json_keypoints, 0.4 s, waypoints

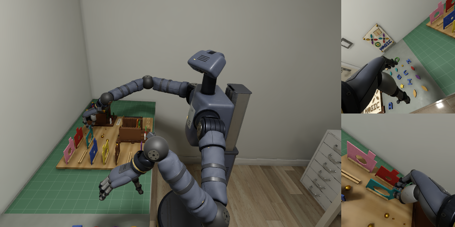R 716 -124 127, 5 0 -100, 100 1 5, 0, tips 15 38 124, 24 53 126, 6 53 125, -10 40 66, -21 39 59. L 407 455 246, 0 0 -100, -100 0 0, 96, tips 15 12 123, 21 -106 124, 4 -106 125, -13 -107 122, -28 -104 102. Base. Camera 306 902 784, -7 -88 -46, -100 4 7
{"right": {"points": [710.3, -124.4, 246.5, 705.9, -124.1, 126.2, 725.9, -123.9, 127.1], "thumb": [15.1, 38.1, 124.4], "index": [23.9, 52.6, 125.6], "middle": [6.3, 53.0, 125.2], "ring": [-10.0, 40.2, 65.8], "little": [-21.5, 39.0, 59.3]}, "left": {"points": [406.9, 455.0, 365.6, 348.8, 454.9, 245.7, 464.8, 454.9, 245.6], "thumb": [15.0, 12.0, 123.1], "index": [21.1, -105.6, 124.2], "middle": [4.0, -106.2, 125.3], "ring": [-12.6, -106.9, 121.5], "little": [-28.1, -104.4, 102.2]}, "base": [0.0, 0.0, 0.000]}

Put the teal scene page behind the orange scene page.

{"right": {"points": [709.6, -124.2, 265.9, 705.1, -123.8, 145.6, 725.1, -123.6, 146.5], "thumb": [17.1, 55.1, 117.4], "index": [21.9, 43.6, 121.6], "middle": [5.3, 46.0, 121.2], "ring": [-10.0, 40.2, 61.5], "little": [-20.4, 40.0, 55.0]}}
